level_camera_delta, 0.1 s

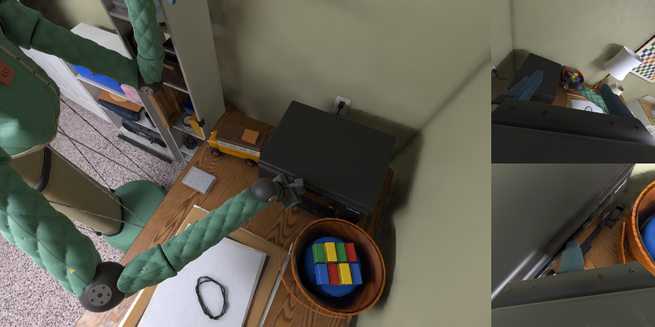R 174 880 364, 69 67 29, 39 0 -92, 0. L -160 341 684, 75 32 -58, -53 -25 -81, 110. Camera 1121, -4 88 48, 100 4 0

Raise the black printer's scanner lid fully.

R500490500500500500501 L500500500500500500500
